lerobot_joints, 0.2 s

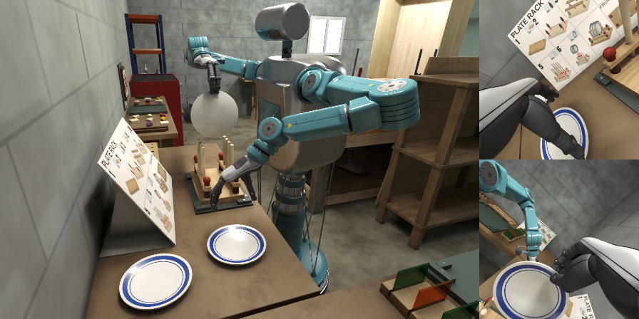R joints 110 21 -82 104 108 -36 -5, 396 130 372, 1 44 -90, 3 90 44, 0, tips 16 42 122, 24 56 124, 6 56 124. L joints 34 94 -48 134 44 -48 61, 401 369 105, 0 0 -100, -100 0 0, 96, tips 15 12 123, 21 -106 124, 4 -106 125. Torso joints 286. Base. Camera 605 1008 516, -30 -87 -39, -95 32 1
{"right_j1.pos": 110.2, "right_j2.pos": 20.7, "right_j3.pos": -81.6, "right_j4.pos": 104.1, "right_j5.pos": 108.5, "right_j6.pos": -36.5, "right_j7.pos": -4.6, "right_grip.pos": 0, "right_thumb_x.pos": 15.7, "right_thumb_y.pos": 41.6, "right_thumb_z.pos": 122.5, "right_index_x.pos": 23.5, "right_index_y.pos": 55.8, "right_index_z.pos": 124.0, "right_middle_x.pos": 5.7, "right_middle_y.pos": 55.6, "right_middle_z.pos": 123.7, "left_j1.pos": 34.1, "left_j2.pos": 94.5, "left_j3.pos": -48.1, "left_j4.pos": 133.9, "left_j5.pos": 43.6, "left_j6.pos": -48.1, "left_j7.pos": 61.1, "left_grip.pos": 100, "left_thumb_x.pos": 15.2, "left_thumb_y.pos": 12.0, "left_thumb_z.pos": 123.1, "left_index_x.pos": 21.2, "left_index_y.pos": -105.7, "left_index_z.pos": 124.2, "left_middle_x.pos": 4.1, "left_middle_y.pos": -106.2, "left_middle_z.pos": 125.3, "t1.pos": 286.5, "forward.pos": 0.0, "left.pos": 0.0, "turn_left.pos": 0.0}

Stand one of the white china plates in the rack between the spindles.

{"right_j1.pos": 107.8, "right_j2.pos": 19.8, "right_j3.pos": -82.6, "right_j4.pos": 104.6, "right_j5.pos": 106.2, "right_j6.pos": -33.8, "right_j7.pos": -5.5, "right_grip.pos": 0, "right_thumb_x.pos": 16.9, "right_thumb_y.pos": 54.3, "right_thumb_z.pos": 117.2, "right_index_x.pos": 22.4, "right_index_y.pos": 50.1, "right_index_z.pos": 121.9, "right_middle_x.pos": 6.2, "right_middle_y.pos": 51.0, "right_middle_z.pos": 121.4, "left_j1.pos": 34.0, "left_j2.pos": 94.3, "left_j3.pos": -48.2, "left_j4.pos": 133.9, "left_j5.pos": 43.4, "left_j6.pos": -48.1, "left_j7.pos": 61.1, "left_grip.pos": 100, "left_thumb_x.pos": 15.2, "left_thumb_y.pos": 12.0, "left_thumb_z.pos": 123.1, "left_index_x.pos": 21.2, "left_index_y.pos": -105.7, "left_index_z.pos": 124.2, "left_middle_x.pos": 4.1, "left_middle_y.pos": -106.2, "left_middle_z.pos": 125.3, "t1.pos": 287.3, "forward.pos": 0.0, "left.pos": 0.1, "turn_left.pos": 0.0}
